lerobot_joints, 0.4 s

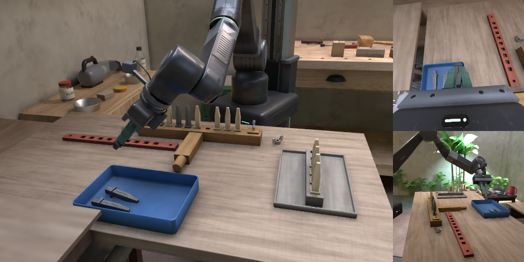R joints -24 57 59 -45 71 -72, 740 87 137, 26 -61 -75, -92 -40 0, 13. Torso joints 462. Base. Camera 1161 692 469, -68 -61 -41, -65 76 -4
{"j1.pos": -23.8, "j2.pos": 57.2, "j3.pos": 58.8, "j4.pos": -44.6, "j5.pos": 71.1, "j6.pos": -71.8, "grip.pos": 12, "t1.pos": 462.5, "forward.pos": 0.0, "left.pos": 0.0, "turn_left.pos": 0.0}

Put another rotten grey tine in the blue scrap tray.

{"j1.pos": -23.6, "j2.pos": 63.6, "j3.pos": 55.7, "j4.pos": -49.1, "j5.pos": 69.6, "j6.pos": -68.4, "grip.pos": 0, "t1.pos": 462.6, "forward.pos": 0.1, "left.pos": 0.0, "turn_left.pos": 0.0}
